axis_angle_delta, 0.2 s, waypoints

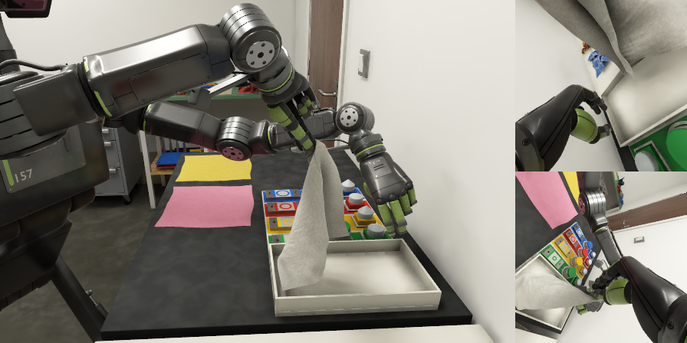R 569 191 300, 45 29 -84, -54 84 0, 0, tips 14 39 126, 25 49 125, 7 52 127, -10 41 60, -21 41 54. L 705 317 112, 31 21 -93, -54 84 1, 28, tips 15 -25 124, 24 -68 126, 6 -68 125, -10 -40 66, -22 -40 60. Base. Camera 804 -361 494, -48 79 -38, 86 51 -2

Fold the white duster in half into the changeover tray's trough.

right position: 0.1 -0.1 1.3; rotation: 0.51 -0.85 -0.08 0.6; gripper: 0.0; thumb: 0.1 1.0 -0.3; index: -0.2 -0.5 -0.2; middle: -0.1 -0.5 -0.2; ring: 0.0 0.0 -0.1; little: 0.0 0.0 0.0
left position: 0.0 0.0 0.0; gripper: 2.8; thumb: 0.0 0.0 0.0; index: 0.0 0.0 0.0; middle: 0.0 0.0 0.0; ring: 0.0 0.0 0.0; little: 0.0 0.0 0.0
base: 0.0 0.0 0.0
